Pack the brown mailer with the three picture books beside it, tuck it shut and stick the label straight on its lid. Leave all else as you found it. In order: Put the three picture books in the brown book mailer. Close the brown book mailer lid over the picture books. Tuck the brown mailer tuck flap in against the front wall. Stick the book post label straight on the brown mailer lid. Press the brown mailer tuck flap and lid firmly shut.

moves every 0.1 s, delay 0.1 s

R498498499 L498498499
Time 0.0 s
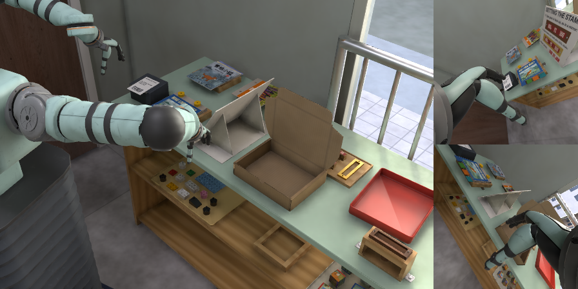C539 R485731520500600500545500589081t513490603i518589604m503590605e471646438 L415699588500600500455500411081t513510603i518411604m503410605e335637592

R498500499 L498501499
R499506499e500510499 L499507500e503499497
R499513499e500519498 L499514500e504501496
R499520500e501527498 L499520500e505508497
R499522501e501529498 L499522500e505510498
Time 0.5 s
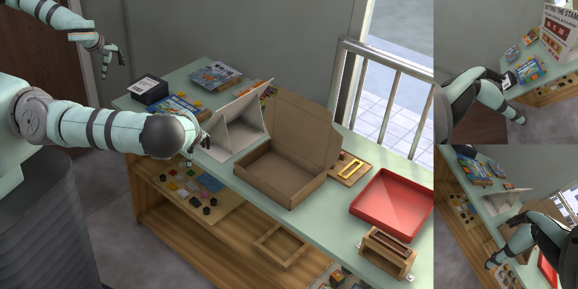C539 R485736520500600500545500589081t513490603i518589604m503590605e471651437 L415704588500600500455500411081t513510603i518411604m503410605e336638591

R499522501e500531497 L499522500e505513500
R498519500e500530496 L498519500e503515500
R498519499e499530496 L498519500e504514501
R498518499500500500500e499529496 L498517499499500500500e504513501
R499514499e499526496 L499514499e503512500
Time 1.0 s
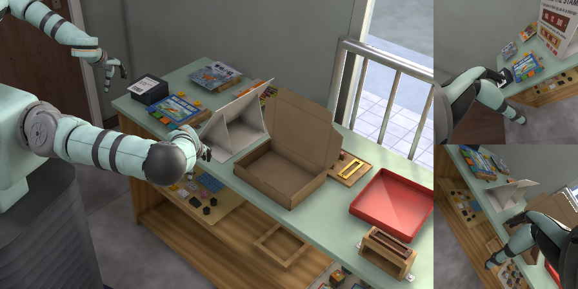C539 R485749520500600500545500589081t513490603i518589604m503590605e471668435 L416717589500600500455500411081t513510603i518411604m503410605e338645591

R499516499e498527496 L499517499e504515501
R499519500e498531496 L498518499e504516502
R499520500e498533496 L498520500e504516502
R498518500e497532495 L499518500e505514501
R498514499e496531495 L498514499501500500500e504512501
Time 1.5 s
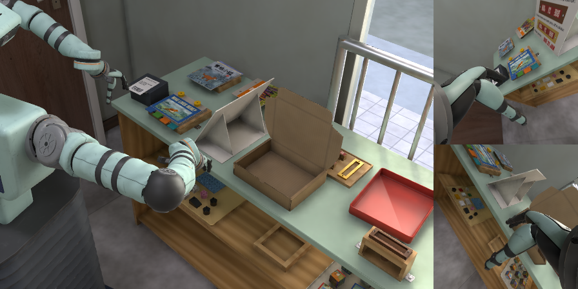C539 R485760520499600500545501589081t513490603i518589604m503590605e470684432 L416728589500600499455499411081t513510603i518411604m503410605e340653592

R499508499e495527494 L498508498e503508500
Re497516496 Le501501498
R498499499
L498498499
hold
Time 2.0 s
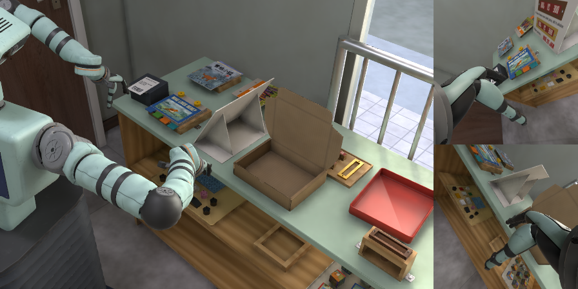C539 R485763520500600500545500589081t513490603i518589604m503590605e468696429 L416731588500600500455500411081t513510603i518411604m503410605e341655592

hold
hold
hold
L498501497497499499500
L497503494493498498500e497502503
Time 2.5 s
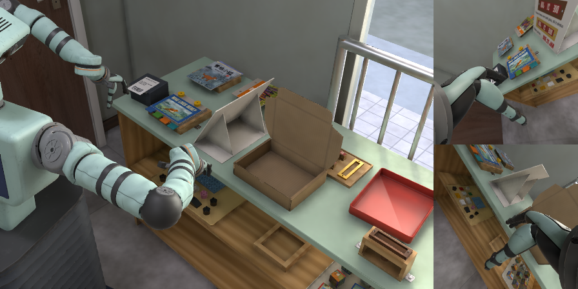C539 R485764520500600500545501589081t513490603i518589604m503590605e468696429 L415731588500600499455499411081t513510603i518411604m503410605e341655592

L496504491489497498500e495502504
L496504488485496497500e493504506
L497503485480495495500e491506508
L498501481476493494500e488507510
L499498478473491493500e486508511
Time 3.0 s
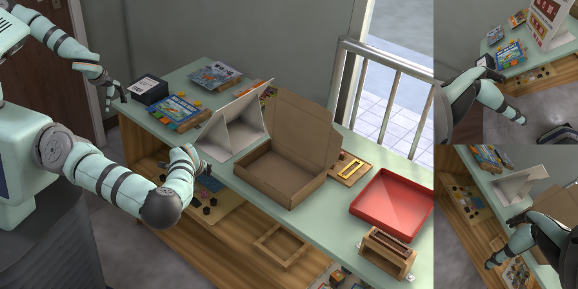C539 R485764520500600500545500589081t513490603i518589604m503590605e468696429 L415734581507595471461476411081t513510603i518411604m503410605e337657595

L501493477470489491500e484510512
L503487477466487489500e482510512
L506479480463484488500e480511512
L509471486460480486500e477514513
L511463494458476485500e476516513
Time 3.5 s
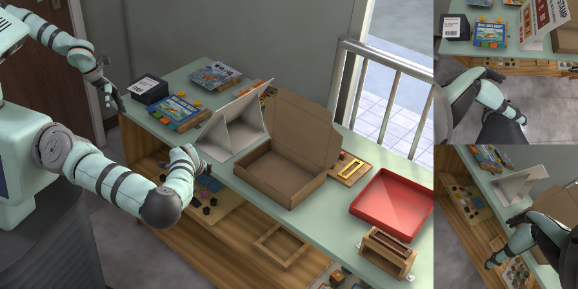C539 R485764520500600500545500589081t513490603i518589604m503590605e468696429 L417727568532564430472436428081t513510603i518411604m503410605e328661601

L513455506456473484500e473514511
L512451521455469483500e471517512
L508450538454465483500e470518511
L502452555453462483500e469516508
L493460571453459485500
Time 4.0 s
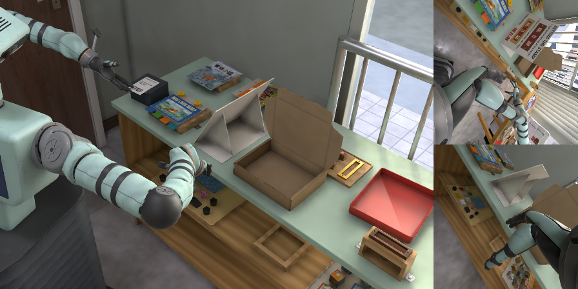C539 R485764520499600500545501589081t513490603i518589604m503590605e468695429 L426698579583480448471405490081t513510603i518411604m503410605e313668607

L481471584454456486500
L467485591454454488500e465516502
L453499591455454491500e466516500
L442508581457456493500e466508496
L436506564462460495500e465497492
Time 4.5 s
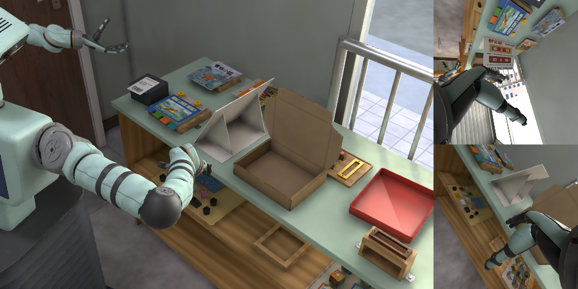C539 R485764520500600500545500589081t513490603i518589604m503590605e468696429 L414689625580458543444422529081t513510603i518411604m503410605e294675608

L432495550472465499500e467489487
L425489545484469506500e465485483
L417487542492471514500e465487481
L412490535495474521500e466489479
L413494524493479525500e470490479
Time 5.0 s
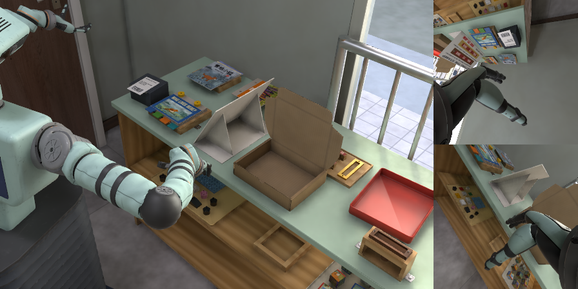C539 R485764520500600500545500589081t513490603i518589604m503590605e468695429 L368688658529493595433428515081t513510603i518411604m503410605e274670600

L418497510489486525500e473493479
L425498498487492524500e474495478
L434499489485498522500
L441499484484503521500
L447499482485508520500
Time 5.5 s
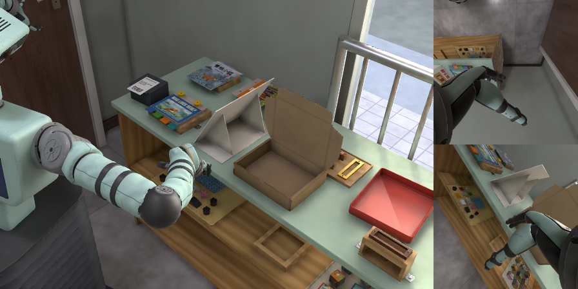C539 R485764520500600500545500589081t513490603i518589604m503590605e468695430 L327688660511522597468408524081t513510603i518411604m503410605e257667588

L452500480486512519500
L458499480487516517500
L464498481488518515500
L470498482490518512500
L476498484492516509500
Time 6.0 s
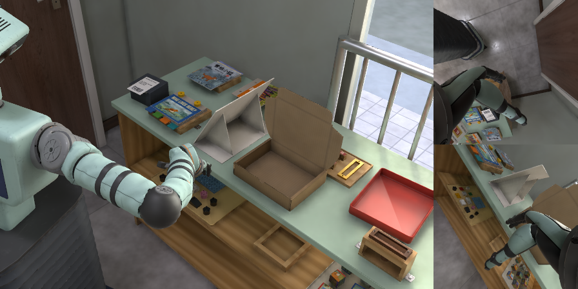C539 R485764520500600500545501589081t513490603i518589604m503590605e468695430 L306690650524547585505412547081t513510603i518411604m503410605e248667577

L481497487494514507500
L487497490495511505500
L492498493497507503500
L496498497
hold
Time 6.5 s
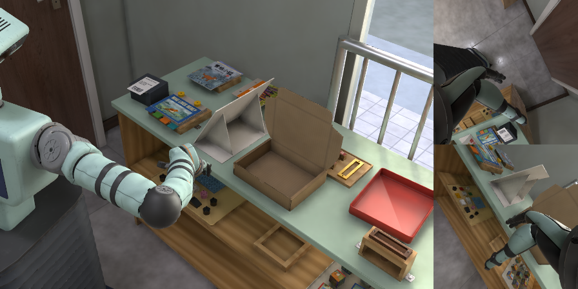C539 R485764520500600500545501589081t513490603i518589604m503590605e468695430 L297689643536559572527419552081t513510603i518411604m503410605e245668573

L499499499
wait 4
L499497498
hold
hold
hold
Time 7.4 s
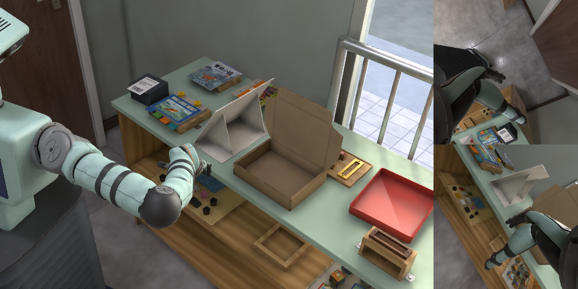C539 R485764520500600500545501589081t513490603i518589604m503590605e468695430 L297689643536559572527419552081t513510603i518411604m503410605e244668572

B502499497
B510494488
B520488475
R504501502500500500500 B530482463
B538476452
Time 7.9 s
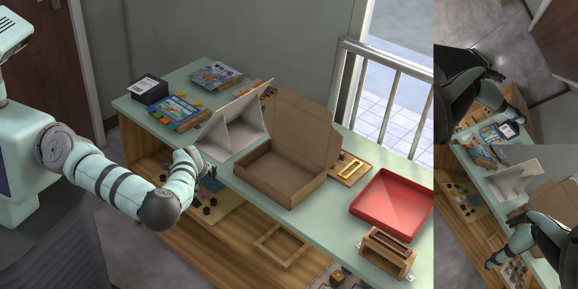C539 R489763517500600500549500587081t513490603i518589604m503590605e470695428 L305689647540558571528419551081t513510603i518411604m503410605e252668579

B545471443
B549468437
L501498498500500500500 B552465433
B553465432
R500499497 B551466434
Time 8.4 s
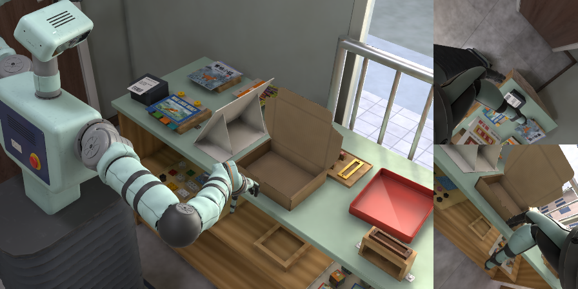C539 R522763497500600500569500572081t513490603i518589604m503590605e480695416 L377689668556559559540419543081t513510603i518411604m503410605e300668612

B547469438
B543472445
B536477455
B527483466
B517490478
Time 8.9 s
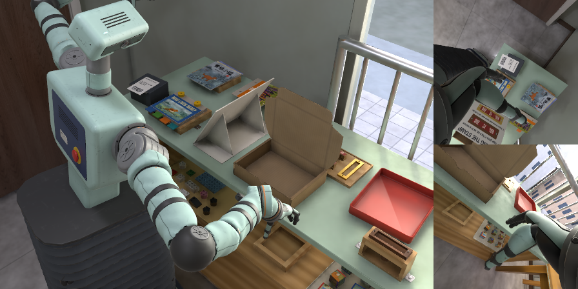C539 R545764473500600500582500557081t513490603i518589604m503590605e485696402 L439689671566559546549419533081t513510603i518411604m503410605e354668632

B507496491
hold
hold
hold
hold
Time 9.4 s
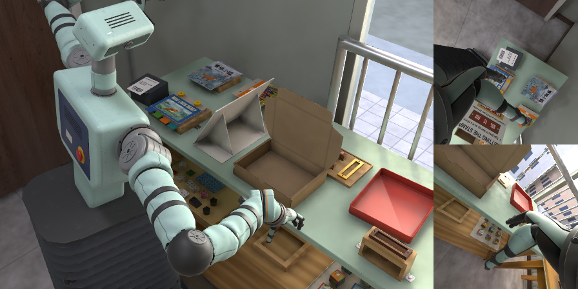C539 R545763470500600500584500554081t513490603i518589604m503590605e486696399 L444689670568558544549419532081t513510603i518411604m503410605e364668635

hold
hold
hold
hold
hold
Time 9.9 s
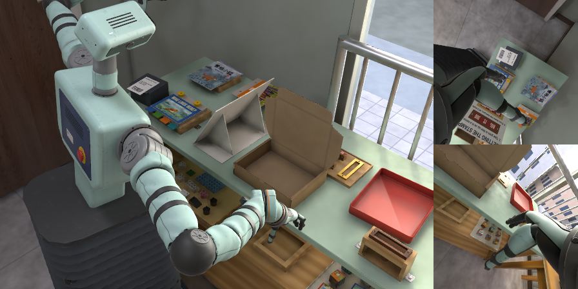C539 R546764470500600500584500554081t513490603i518589604m503590605e487695400 L445689670568559544549419532081t513510603i518411604m503410605e364668635

R502493514500494497500t500502501i500498501m500497500 L502508502t500498501i500502501m500503500
R505486530499488494500t500508501i500492501m500492500 L505518504t500492501i500508501m500508500
R506480543499484491500t500511501i500489501m500488500 L506526506t500489501i500511501m500512500
R506477551500480489500i500489500m500488500 L506531508t500488500i500512500m500512500
R506477549500480490500t500511501i500494501m500497500e534476526 L505530507t500488500i500511500m500512500
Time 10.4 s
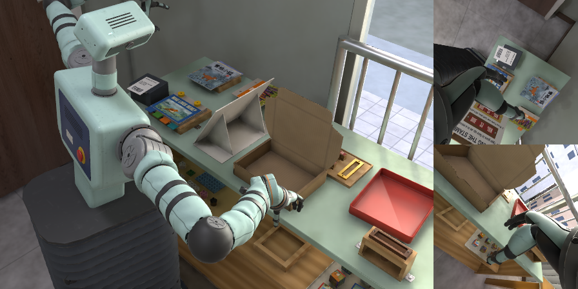C539 R549759481508600499574494567072t513497605i518581606m503582605e495692404 L447697672567559544549419532072t513503605i518419606m503418605e365668636

R506477542499483490500t500501500i500499500m500499500e526501519 L505526506t500488500i500511500m500512500
R505476540500482490500t500504500i500498500m500498500e520523512 L505526505t500486500i500512500m500512500
R505473540500478489500t501519498i500487499m500491499e520525513 L506530505t500487500i500511500m500512500
R505470537499476487500t500501500i500499500m500498500 L507532506t500497500i500502500m500501500
R505467533499474486500 L508533508t501485497i500510498m500505499
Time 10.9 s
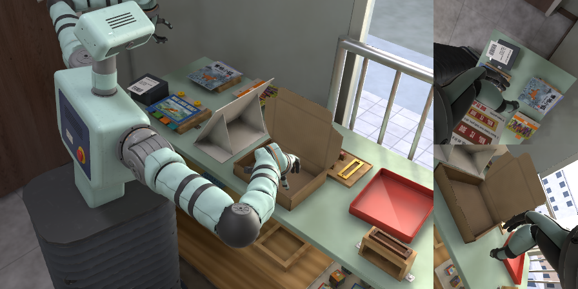C539 R554744508530595504538484591046t513512605i518569606m503572605e510693415 L451716677568559544549419532032t513483605i518438606m504438605e367670637

R504463525500473486500i500506500 L507533508t500499500i500504500m500504500
R503460516500473486500 L506534507500501500500t500499500i500502500m500501500
R502458509499472485500 L506533507t501486496i500510497m500506498
R502456502498470484500e501494501 L507533506t500501500i500500501m500502500e508504505
R503454497498469484500e502503502 L507533507t500493498i500505499m500504499e508502504
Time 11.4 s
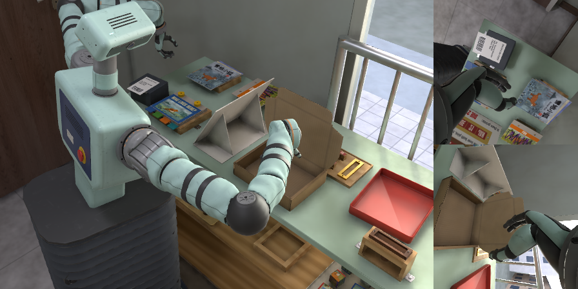C539 R557723519549585522482485597058t513505605i518574606m503575605e514689419 L456736681568559544550419532015t514473603i518447604m504442604e373674641

R503453495499469484500 L507533507t499508502i500495501m500499501e517509508
R502458495499471485500 L507530507
R502466496499477488500 L506524506i500496501
R501477497499485492500 L503515504
R500488498500493496500 L501506501
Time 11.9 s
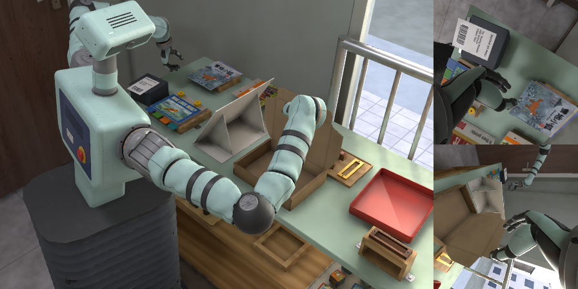C539 R558702518552572545437497577058t513505605i518574606m503575605e517692422 L460751685568559544550419532023t513478604i518443605m504442605e382678645

R499495498500498499500 L499500499
hold
hold
hold
hold
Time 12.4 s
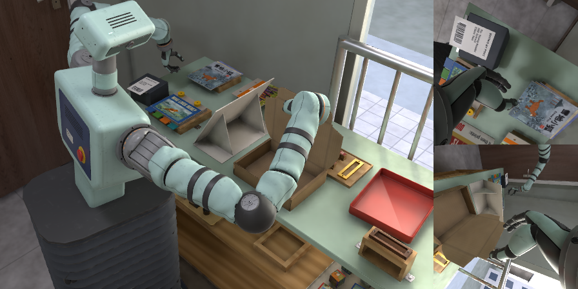C539 R558699518551571549432500573058t513505605i518574606m503575605e519692423 L460753685568559544550419532024t513479604i518442605m504442605e382679645

hold
hold
R498498498
hold
hold
hold
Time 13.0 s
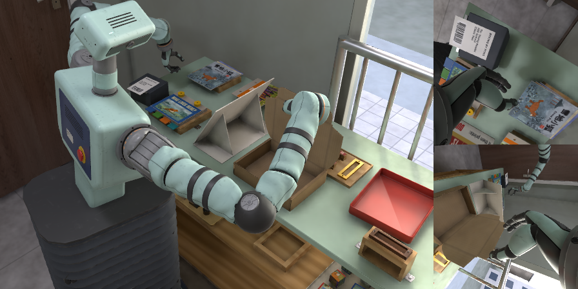C539 R558699518551571548432500573058t513505605i518574606m503575605e518692423 L460753685568559544550419532024t513479604i518442605m504442605e382679645

L502508501501500498500
L506517503502500497500
L509524504503500496500
L510529505503500495500
L511532506503500494500
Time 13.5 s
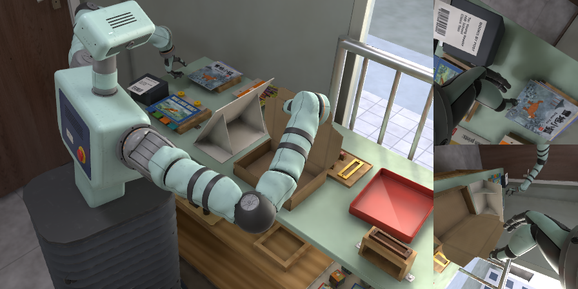C539 R558699518551571548432500573058t513505605i518574606m503575605e518692423 L464762687571554546546416529024t513479604i518442605m504442605e386683647

L511531506504500494500
L511527505504500495500
L511522506503500496500
L511514507
L512506507e518508501
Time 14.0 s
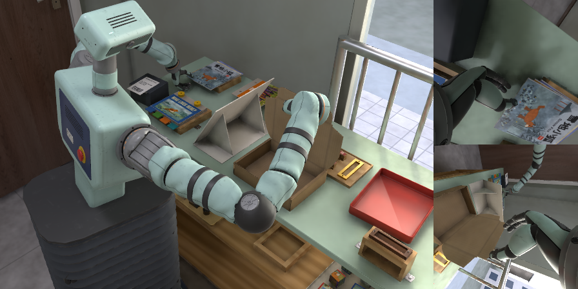C539 R558699518551571548432500573058t513505605i518574606m503575605e518692423 L471777691575545548538411525024t513479604i518442605m504442605e394694648

L513502507
R499498499 L513499507
L512498507
L512498507
L513498507
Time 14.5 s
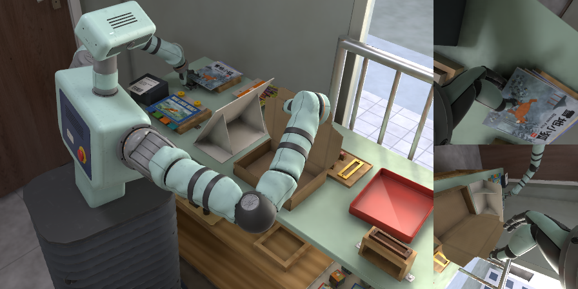C539 R558699518551571548432500573058t513505605i518574606m503575605e518692423 L478779695575545548538411525024t513479604i518442605m504442605e401697648

L512498507
L506499504
L502498501
hold
hold
